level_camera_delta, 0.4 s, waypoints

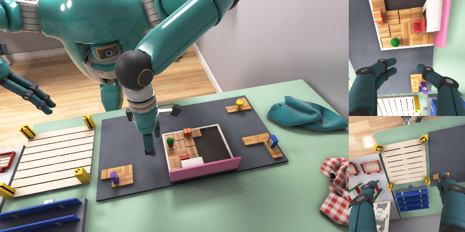R -391 318 332, 0 100 0, 100 0 7, 126, tips 0 -75 146, 12 74 147, -12 74 147. L -79 443 311, 2 100 1, 5 1 -100, 42, tips 0 30 145, 12 -29 146, -12 -29 146. Base. Camera 542, -3 74 68, 100 4 0

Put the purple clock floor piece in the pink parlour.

R500501500 L405514433500529503501t500500500i500500500m500500500
